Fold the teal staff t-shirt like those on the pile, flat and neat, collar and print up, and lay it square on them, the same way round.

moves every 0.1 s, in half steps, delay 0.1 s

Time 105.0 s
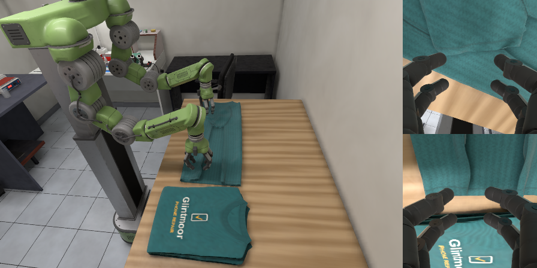C540 R488671414500600500599500487036t518474646i518526647m482526646r482475647e416632430 L498674522500600500530500405056t519536646i518464646m482465646r482536646e424629530

B524500499
B535500499
B538500499
B534500499
B522500499
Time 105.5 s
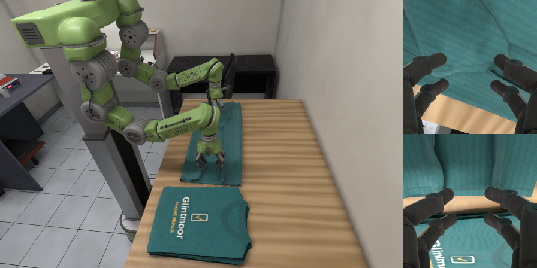C540 R505672411499600500599500487036t518474646i518526647m482526646r482475647e433632428 L516675520500600500530500405056t519536646i518464646m482465646r482536646e440629529

hold
hold
hold
hold
hold
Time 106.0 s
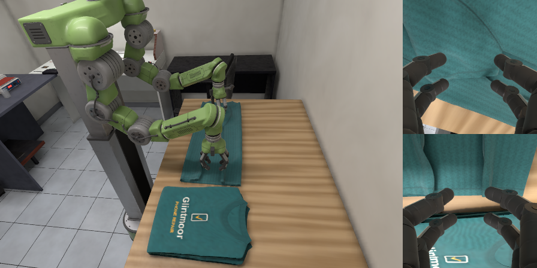C540 R503670412501600500599499487036t518474646i518526647m482526646r482475647e433632428 L514673520501600500530500405056t519536646i518464646m482465646r482536646e441629528

hold
hold
hold
hold
hold
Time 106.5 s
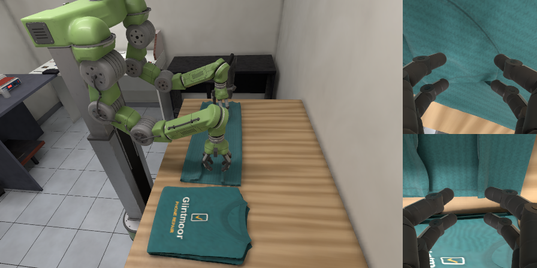C540 R506671411500600500599500487036t518474646i518526647m482526646r482475647e434632428 L517674519500600500530500405056t519536646i518464646m482465646r482536646e442629528

R496498516t500496500i500505500m500505500r500495500 L495498507500494500500t500505500i500495500m500495500r500504500
R499502530t500490500i500510500m500511500r500489500e499496508 L502500514500488500500t500510500i500490500m500489500r500510500
R502502539t500485500i500515500m500515500r500484500e497496510 L503502519500484500500t500515500i500485500m500484500r500515500
R500502540t500482500i500518500m500518500r500482500e495500509 L501502520500484500500t500517500i500482500m500482500r500518500
R496502542t500482500i500519500m500519500r500481500e495504509 L497502520500482500500t500518500i500481500m500481500r500519500
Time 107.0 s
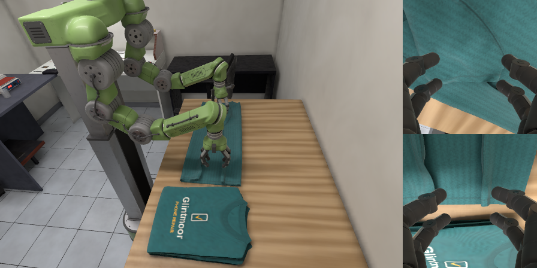C540 R506672419500600500599500487063t518460647i518539647m482539647r482460647e433632429 L517674523500600500540500408084t519550647i518450647m482450647r482550647e442629529

R493502543t500482500i500520500m500519500r500481500e493502509 L495500519500480500500t500517500i500481500m500481500r500519500
R493502545t500482500i500519499m500519500r500481499e497500510 L495500521500480500500t500515501i500482500m500482500r500519500
R495504546t500482500i500519499m500519500r500481499e497498510 L497500522500480500500
R497506546t500484500i500517499m500517499r500483499e498500510 L499502522500478500500t500507500
R497506546i500512500m500511500e497502508 L499504522500478500500t500505499r500501500
